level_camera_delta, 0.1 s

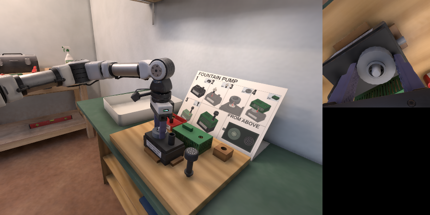R 6 304 492, 0 100 0, -29 0 96, 55. Base. Camera 1259, 2 39 92, 100 -4 0

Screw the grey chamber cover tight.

R500501501501506500490 B500500500
